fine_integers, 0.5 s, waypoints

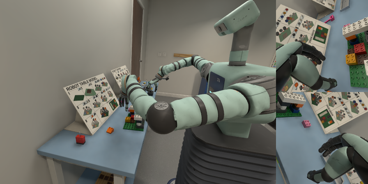R 438 -371 132, 0 0 -100, 91 42 0, 45, tips 12 10 104, 18 68 105, 3 68 105. L 560 16 143, -2 -2 -100, -66 75 0, 46, tips 13 -10 105, 18 -69 105, 4 -69 105. Base. Camera 354 668 483, 18 -92 -33, -98 -21 5
43760,-37075,13213,16856,26495,-1,4543,1231,1033,10435,1760,6845,10548,300,6825,10544,56008,1647,14303,11010,-29165,210,4610,1281,-1022,10451,1771,-6865,10543,359,-6919,10545,0,0,0

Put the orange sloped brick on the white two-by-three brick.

43758,-37070,13212,16857,26495,-3,4541,1227,1045,10436,1755,6867,10543,304,6831,10540,61353,6392,12145,15929,-26961,100,4590,1278,-1034,10452,1773,-6915,10535,362,-6925,10541,-7,9,-7
